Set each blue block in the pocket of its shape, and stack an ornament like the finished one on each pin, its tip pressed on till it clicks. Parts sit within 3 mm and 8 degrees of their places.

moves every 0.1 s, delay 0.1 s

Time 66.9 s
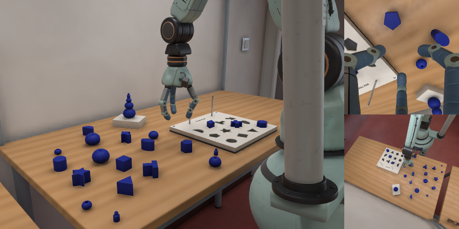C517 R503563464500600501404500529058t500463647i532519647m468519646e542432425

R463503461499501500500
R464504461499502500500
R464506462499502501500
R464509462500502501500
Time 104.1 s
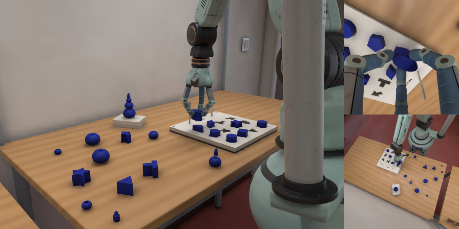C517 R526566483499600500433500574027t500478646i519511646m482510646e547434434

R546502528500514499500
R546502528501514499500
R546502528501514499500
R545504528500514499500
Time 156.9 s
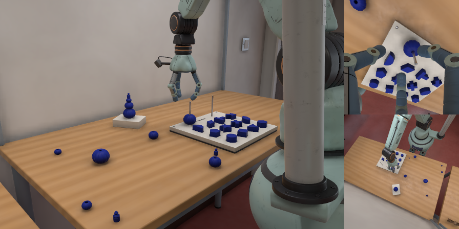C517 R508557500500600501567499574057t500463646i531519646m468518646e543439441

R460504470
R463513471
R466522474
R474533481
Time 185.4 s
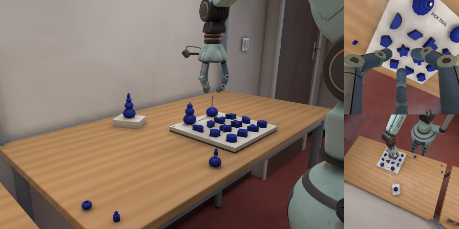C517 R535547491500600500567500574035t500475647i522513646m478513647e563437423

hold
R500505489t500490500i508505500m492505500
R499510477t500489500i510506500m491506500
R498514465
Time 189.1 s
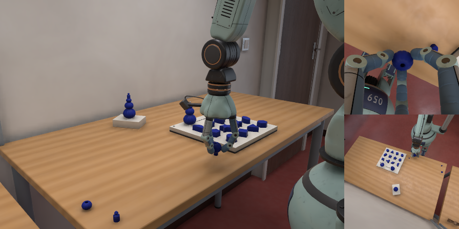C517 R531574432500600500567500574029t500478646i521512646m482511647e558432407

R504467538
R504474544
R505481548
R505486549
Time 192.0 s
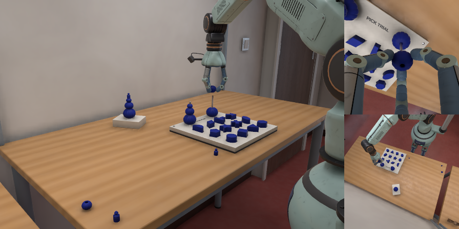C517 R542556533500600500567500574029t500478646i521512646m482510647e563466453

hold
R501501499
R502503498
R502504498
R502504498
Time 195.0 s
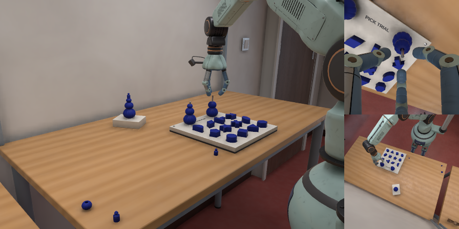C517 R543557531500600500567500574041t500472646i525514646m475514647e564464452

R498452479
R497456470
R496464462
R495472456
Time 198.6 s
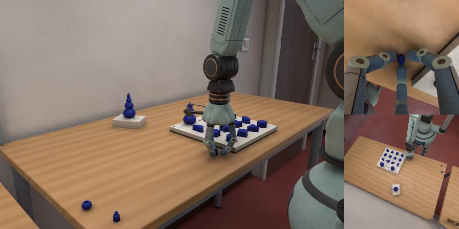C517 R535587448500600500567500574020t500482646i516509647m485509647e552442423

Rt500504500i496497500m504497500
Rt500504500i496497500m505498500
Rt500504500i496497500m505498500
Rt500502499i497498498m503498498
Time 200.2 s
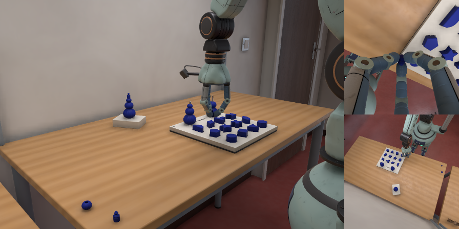C517 R531558461500600500567500574008t500487646i511506646m491505646e563431411

R485490553
R485497554
R485500554
R485502553
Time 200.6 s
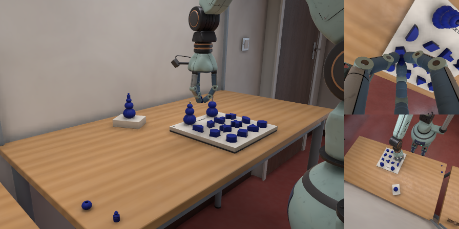C517 R525554484500600499567500574008t500487646i511506646m491505646e559438422

R486503551
R488505543
R491507534
R495505518
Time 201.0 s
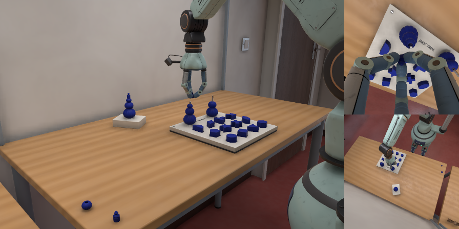C517 R519556504501600499567500574008t500487646i511506646m491505646e554450435

R498502506
Rm511492493
hold
hold
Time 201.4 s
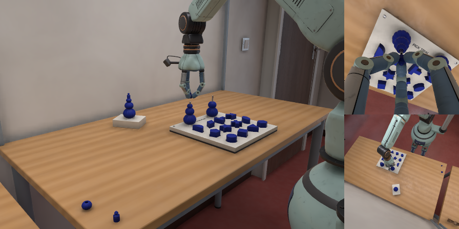C517 R518557507500600500567500574008t500487646i511506646m490505646e553454439

R499502500
R499504500
R499505500
R499505500
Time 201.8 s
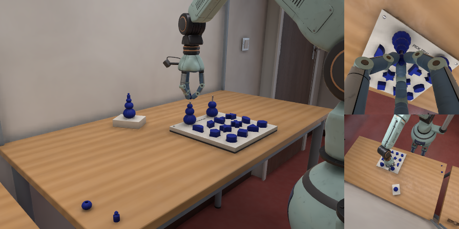C517 R518558507500600500567500574008t500487646i511506646m490504646e553454439

R500506500
R500507500
R500507500
R500506500
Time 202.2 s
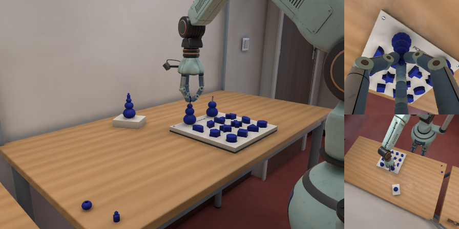C517 R518561507500600500567500574008t500487646i511506646m490504646e553455439

R500504500
hold
Ri489491493m513494493
hold
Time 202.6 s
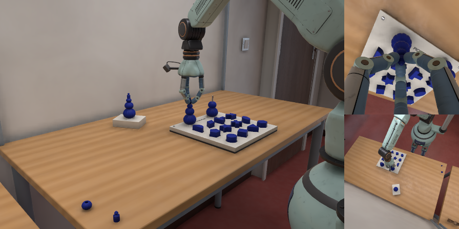C517 R518562507500600500567500574008t500487646i510506646m490504646e552456440

Rt500511494i488490492m514494492
Rt500519489i478486484m523488483
R500501500t500524485i472482477m529485476
Rt500524485i471482476m529485476
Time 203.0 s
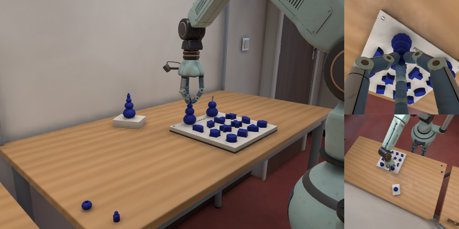C517 R518562507500600500567500574007t500488646i511506646m490504646e552456440

hold
R500502500
R500505500
R500506500
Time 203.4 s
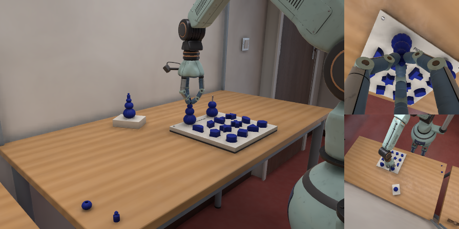C517 R518563507500600500567500574005t500489645i510506646m491503645e552456440

R499507500
R499507501
Rm529487478
hold
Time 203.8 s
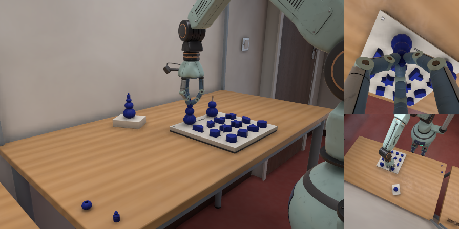C517 R518563507500600500567500574005t500489645i510506645m491503645e552456440

hold
R500504501t500514492i482488487m519492488
R500502501t500502499i497498499m504498499
R500501501t500498500i501501500m499501500
R499502500t500497500i503502500m497501500
Rt500493500i507504500m493504499
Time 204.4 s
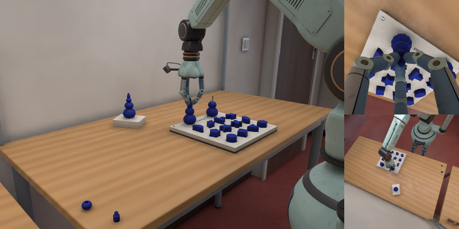C517 R518563507500600500567500574009t500487645i511507646m489504646e552456440

Rt500482500i516509500m485511500
Rt500486501i513507501m486511501
R501498500i508504501m491507501
R501487500m497503501
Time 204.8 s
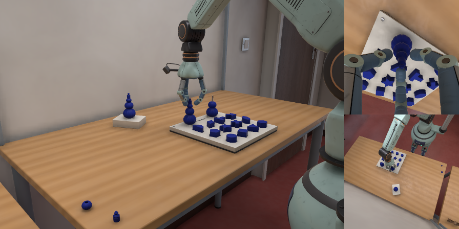C517 R518564507500600500567500574037t500472646i523514646m477512646e552456440

R499475498
R493467487
R487468474
R482474462
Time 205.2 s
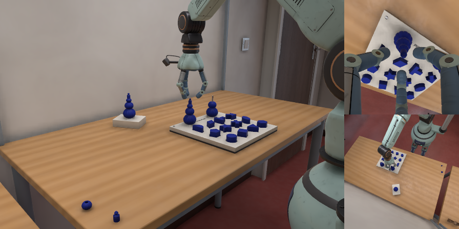C517 R517555505500600500567500574043t500471646i525515647m474515647e553452436

R478482454
R476489451
R476493451
R476495451
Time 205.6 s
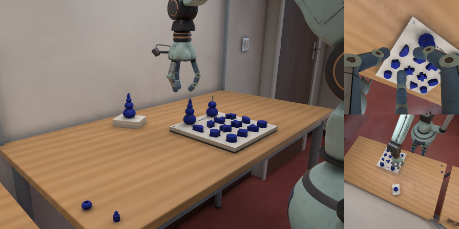C517 R508546487500600501567499574043t500471646i525515647m474515647e553442424

R476496451
R476497451
R476497450
R476498451
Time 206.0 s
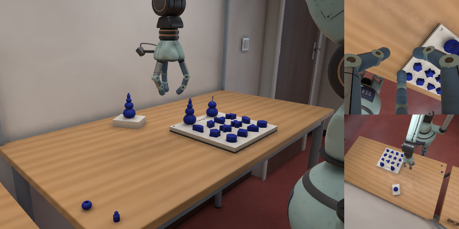C517 R497544465500600501567499574043t500471646i525515647m474515647e552437413

R476499452
R476500451
R476501450
R476502450
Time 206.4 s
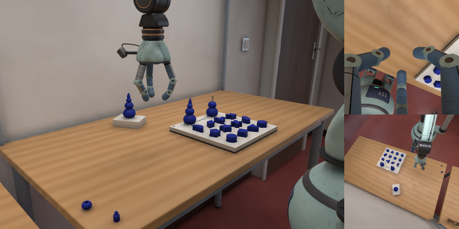C517 R486543444500600501567499574043t500471646i525515647m474515647e550434405

R476504451
R476506452
R475507452
R476510452
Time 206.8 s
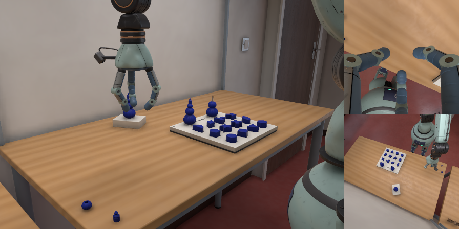C517 R476545422501600501567499574043t500471646i525515647m474515647e545435398

R477514453
R477518454
R478522456
R480529459
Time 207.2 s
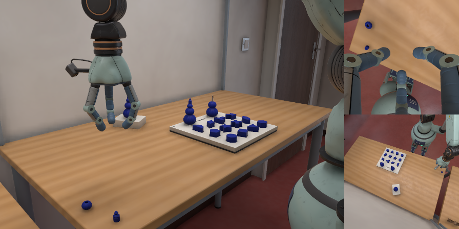C517 R466551401501600500567499574043t500471646i525515647m474515647e537439392

R481535463
R485541470
R489545478
R494542488
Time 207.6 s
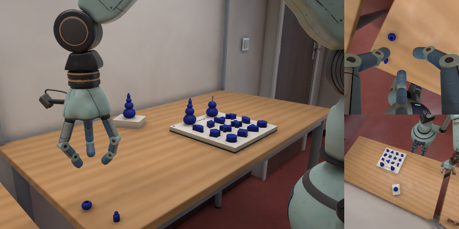C517 R458566385501600500567499574043t500471646i525515647m474515647e525447386

R497534495
R499518499
R500505500
hold
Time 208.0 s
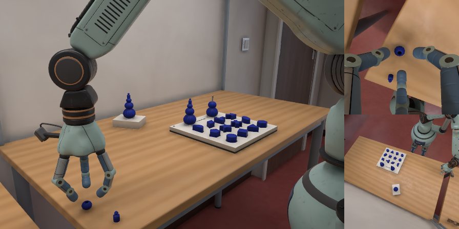C517 R456580381500600500567500574043t500471646i525515647m474515647e517455385

hold
R500505499t500504500i496497500m504498500
R500510498
R500513497t500504500i495498500m504497500
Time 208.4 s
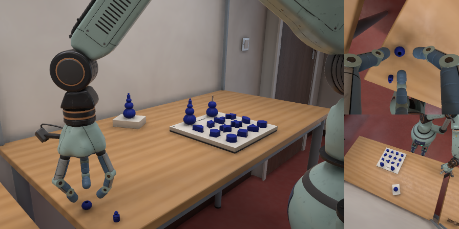C517 R456581381500600500567500574041t500472646i525514647m475515647e517456385

R499514498t500504500i495498500m504497500
R500512499t500504500i495498500m504497500
R500508500t500504500i496497500m505498500
R500504500t500504500i495497500m505498500
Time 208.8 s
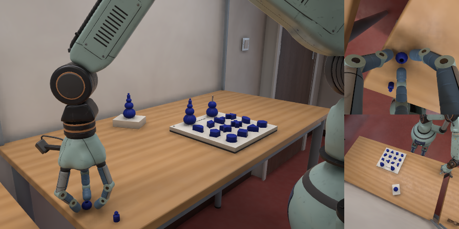C517 R456586380500600500567500574029t500477646i519511647m480511647e515459384

Rt500504500i495497500m505498500
R500501500t500504500i495497500m504497500
Rt500504500i495497500m504497500
R500499500t500501500i498499499m502499499
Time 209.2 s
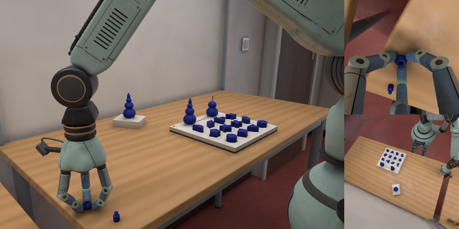C517 R456587381500600500567500574020t500481646i514508647m484509647e514459384

R501492500t500504498i494496496m506496496
R501481502t500507496i490494494m510494494
R505468509t500509496i489494494m511494494
R510460517t500508496
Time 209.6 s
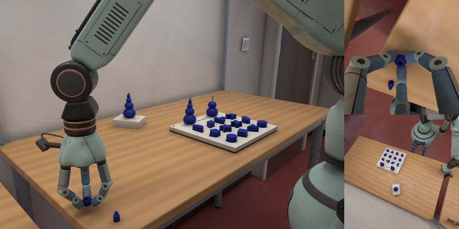C517 R456583381500600500567500574016t500482646i513507646m486508646e516457384

R516461527
R520466535
R523472540
R525478543
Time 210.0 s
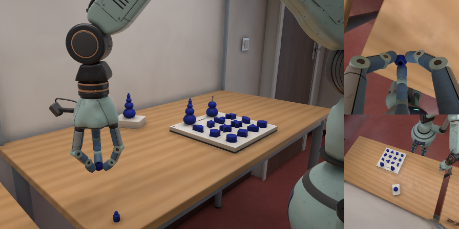C517 R462567392499600500567501574016t500483646i513507646m486508646e527446389

R525483545
R526487547
R526489547
R527491547
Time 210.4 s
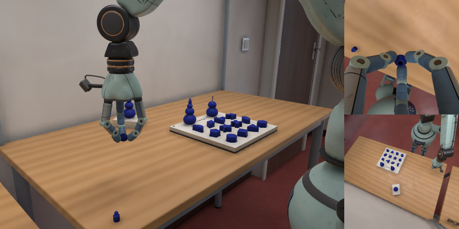C517 R473559411500600499567501574016t500483646i513507646m486508646e538439397

R527493546
R527495547
R526497547
R526497548
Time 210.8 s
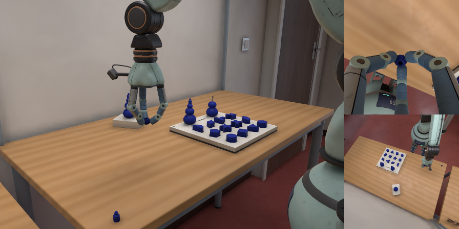C517 R485556432500600499567501574016t500483646i513507646m486508646e545436403

R527497548
R527499548
R527500548m509493495
R526500548
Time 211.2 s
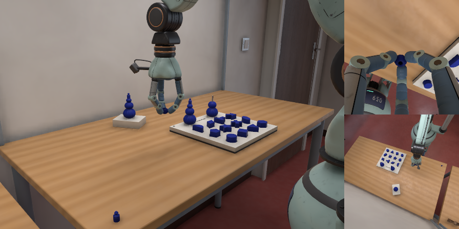C517 R497555453500600499567501574016t500483646i513507646m486508646e550437411

R526500547
R527500547
R527500548
R527501548
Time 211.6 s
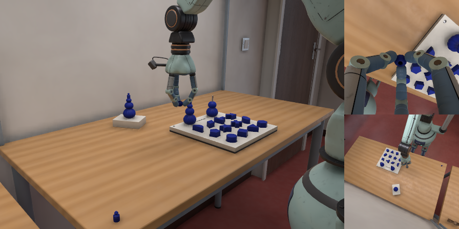C517 R509555473500600499567501574016t500483646i512507646m486508646e553439419

R527501548
R527501548
R526501547
R526501547
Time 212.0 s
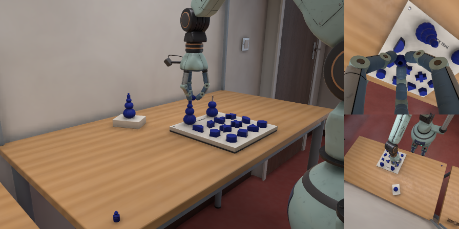C517 R521555494500600499567501574016t500483646i512507646m486508646e556445430

R527501548
R527502548
R526502547501500500500
R525503546
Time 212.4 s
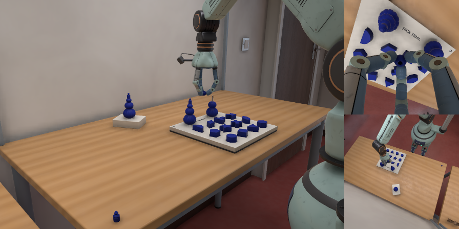C517 R532555515500600499567501574016t500483646i512507646m486508646e559454442

R521504537
R516505528
R508503515
Rm510495496
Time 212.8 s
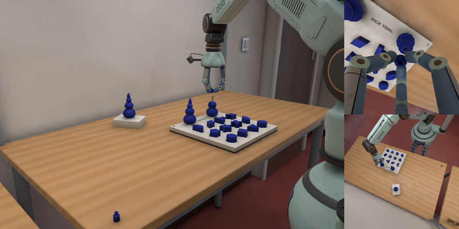C517 R542557531500600499567501574016t500483646i512507646m486508646e563465452

hold
hold
R500502500
R501504500
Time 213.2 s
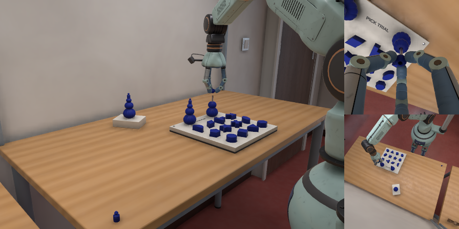C517 R542557533500600500567500574016t500483646i512507646m486508646e563466453

R501505500500500501500
R500505500
R500507500
R500508500
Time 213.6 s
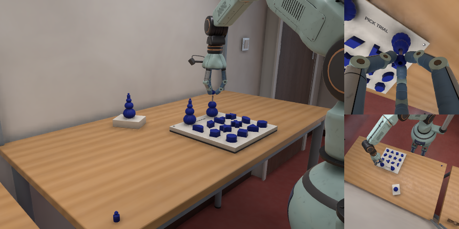C517 R543559533499600500567500574016t500483646i512507646m486508647e564466453

R500511500
R500513500
R499513500
R499510500
